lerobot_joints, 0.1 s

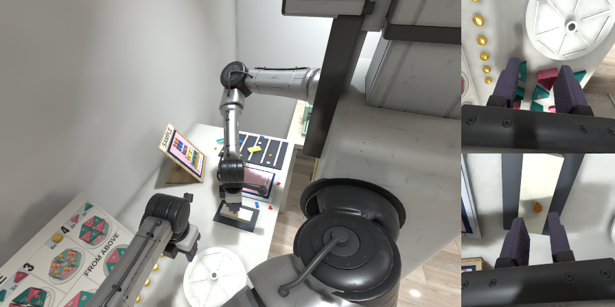R joints 84 17 -128 121 62 -60 -92, 317 -60 76, -1 0 -100, -42 91 0, 26. L joints 71 52 -92 133 69 -85 -4, 354 193 183, 0 0 -100, -100 -6 0, 44. Torso joints 587. Base. Camera 111 383 763, 32 -67 -67, -92 -40 -4
{"right_j1.pos": 84.2, "right_j2.pos": 17.4, "right_j3.pos": -128.1, "right_j4.pos": 121.0, "right_j5.pos": 62.2, "right_j6.pos": -60.3, "right_j7.pos": -92.0, "right_grip.pos": 28, "left_j1.pos": 70.7, "left_j2.pos": 51.8, "left_j3.pos": -92.4, "left_j4.pos": 133.0, "left_j5.pos": 69.3, "left_j6.pos": -85.4, "left_j7.pos": -4.2, "left_grip.pos": 47, "t1.pos": 587.2, "forward.pos": 0.0, "left.pos": 0.0, "turn_left.pos": 0.0}

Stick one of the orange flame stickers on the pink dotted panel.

{"right_j1.pos": 83.3, "right_j2.pos": 17.6, "right_j3.pos": -128.2, "right_j4.pos": 120.6, "right_j5.pos": 60.9, "right_j6.pos": -60.0, "right_j7.pos": -90.9, "right_grip.pos": 28, "left_j1.pos": 70.8, "left_j2.pos": 51.8, "left_j3.pos": -92.4, "left_j4.pos": 133.0, "left_j5.pos": 69.3, "left_j6.pos": -85.4, "left_j7.pos": -4.2, "left_grip.pos": 47, "t1.pos": 587.2, "forward.pos": -0.1, "left.pos": 0.0, "turn_left.pos": 0.0}
